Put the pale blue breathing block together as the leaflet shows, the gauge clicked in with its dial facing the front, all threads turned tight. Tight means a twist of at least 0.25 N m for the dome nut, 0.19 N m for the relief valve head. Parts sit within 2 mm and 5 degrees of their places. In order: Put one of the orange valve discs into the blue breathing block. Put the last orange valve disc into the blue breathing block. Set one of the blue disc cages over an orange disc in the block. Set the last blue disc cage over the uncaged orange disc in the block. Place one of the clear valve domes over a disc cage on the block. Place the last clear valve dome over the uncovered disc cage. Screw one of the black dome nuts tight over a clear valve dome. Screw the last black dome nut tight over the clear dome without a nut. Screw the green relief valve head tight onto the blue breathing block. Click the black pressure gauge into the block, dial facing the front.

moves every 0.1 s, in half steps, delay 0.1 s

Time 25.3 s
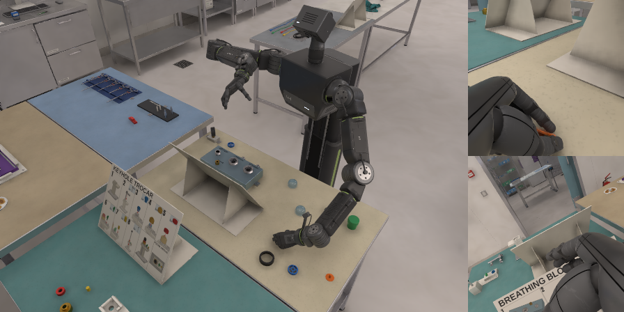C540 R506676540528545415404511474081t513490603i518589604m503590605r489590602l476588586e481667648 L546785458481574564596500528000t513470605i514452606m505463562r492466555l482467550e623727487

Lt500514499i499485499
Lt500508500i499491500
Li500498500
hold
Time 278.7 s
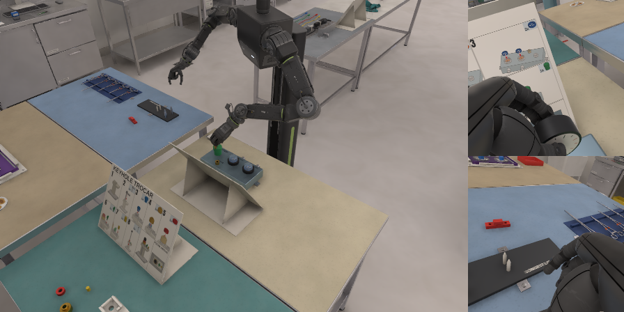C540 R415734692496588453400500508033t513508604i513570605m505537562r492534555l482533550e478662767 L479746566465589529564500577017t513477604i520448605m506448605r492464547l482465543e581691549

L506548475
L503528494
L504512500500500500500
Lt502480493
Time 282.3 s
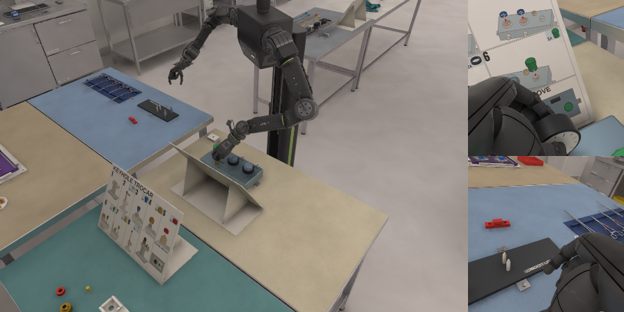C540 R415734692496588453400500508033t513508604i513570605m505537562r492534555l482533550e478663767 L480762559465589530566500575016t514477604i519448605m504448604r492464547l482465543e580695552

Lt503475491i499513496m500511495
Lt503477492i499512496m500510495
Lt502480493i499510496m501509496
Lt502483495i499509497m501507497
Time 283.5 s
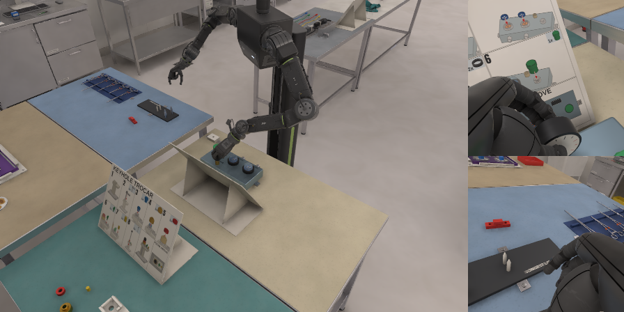C540 R415734692496588454400500508033t513508604i513570605m505537562r492534555l482533550e478662767 L480761559465589530566500575021t513480605i520446606m505447605r492464547l482465543e580695552

Lt500505500i500494500m500494500r500501501l500500501
Lt500509500i500489500m500489500l501502502
Lt499512500i500485500m500485500r500502505l500502504
Lt499513500i500485500m500484500r500501504l500501503
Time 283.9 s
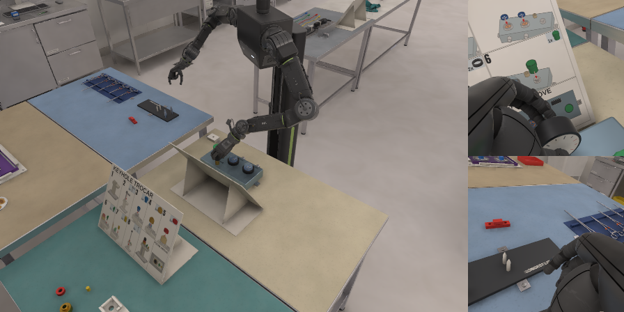C540 R415734692496588454400500508033t513508604i513570605m505537562r492534555l482533550e478662767 L480761559465589530566500575036t513486605i520437606m505438605r492465548l482466544e580695552

hold
Lr500499503l501500501
Ll501500501
Lr500500502l500500501
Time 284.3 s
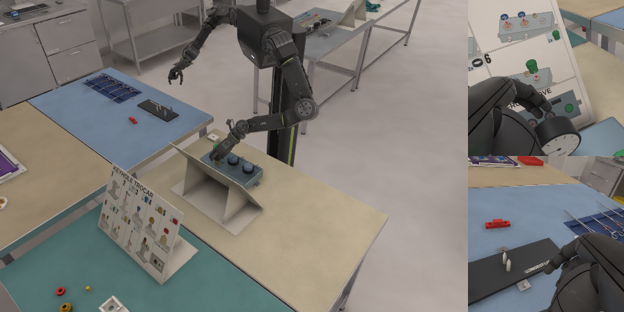C540 R415734692496588454400500508033t513508604i513570605m505537562r492534555l482533550e478663767 L480761559465589530566500575060t512497605i520425606m505424605r492465553l482467547e580695552

Lr500500502l500500501
Lt500499500l500500501
L502496500r500501501l500500501
L502478500l500500501
L508456499l500500502e506470477
L530442493e525446466
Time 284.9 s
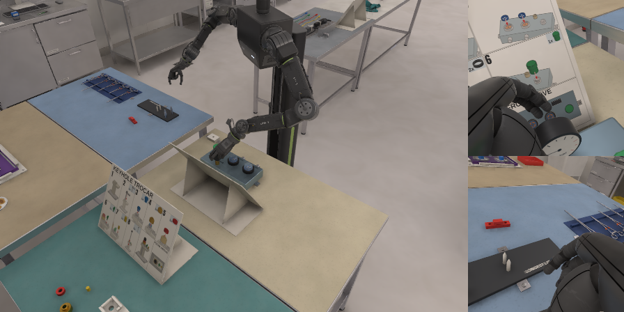C540 R415734692496588454400500508033t513508604i513570605m505537562r492534555l482533550e478663767 L480760559465589530566500575060t512497605i520425606m505424605r492466555l482467549e580694552

L559440487e543422462
L589448480
L604456476
L606466478
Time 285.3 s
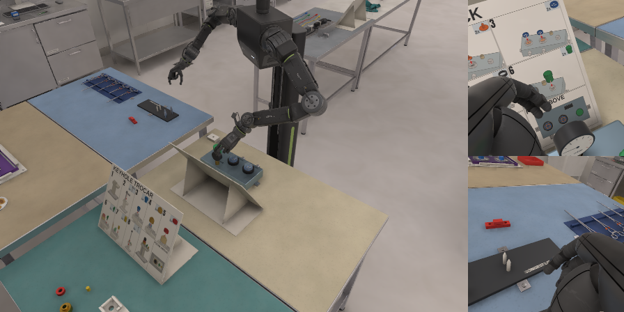C540 R415734692496588453400500508033t513508604i513570605m505537562r492534555l482533550e478662767 L489750557465589529565500576060t512497605i520425606m505424605r492466555l482467550e587681545

L595474483
L571482487500502500500
L549488491
L528494493
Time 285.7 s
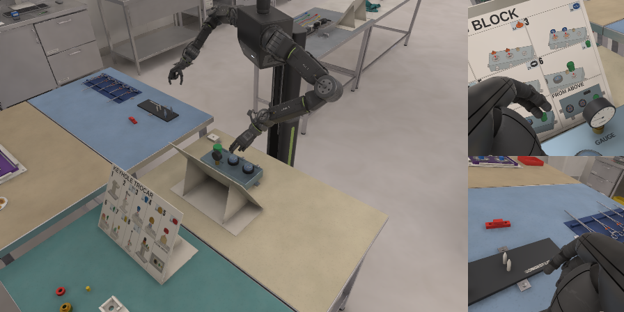C540 R415734692496588453400500508033t513508604i513570605m505537562r492534555l482533550e478663767 L506745553465589530566500575060t512497605i520425606m505424605r492466555l482467550e597665544

hold
hold
hold
hold
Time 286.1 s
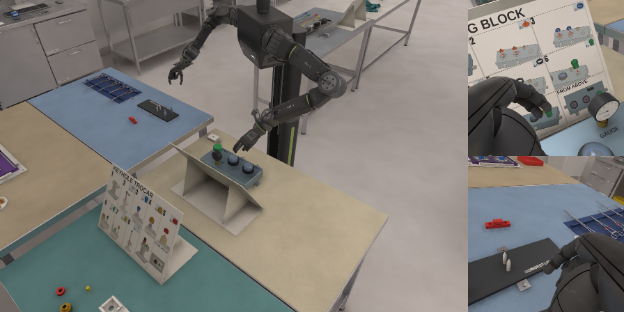C540 R415734692496588454400500508033t513508604i513570605m505537562r492534555l482533550e478663767 L509744552465589530566500575060t512497605i520425606m505424605r492466555l482467550e600662545

hold
hold
hold
hold
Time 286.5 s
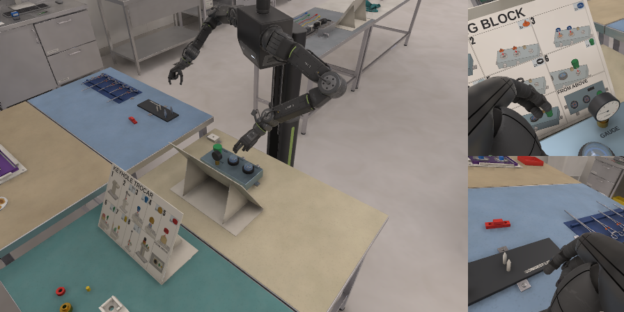C540 R415734692496588454400500508033t513508604i513570605m505537562r492534555l482533550e478663767 L509744552466589530566500575060t512497605i520425606m505424605r492466555l482467550e600662545

hold
hold
hold
hold
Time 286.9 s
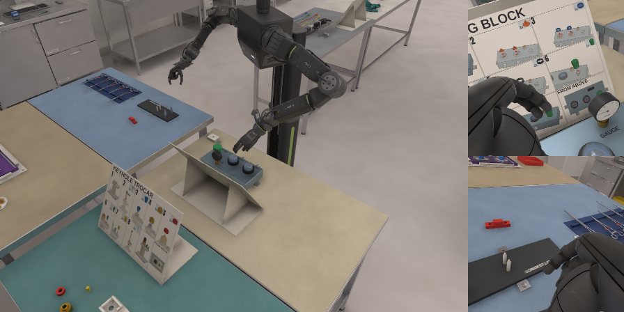C540 R415734692496588454400500508033t513508604i513570605m505537562r492534555l482533550e478663767 L509744552466589530566500575060t512497605i520425606m505424605r492466555l482467550e600662545

done
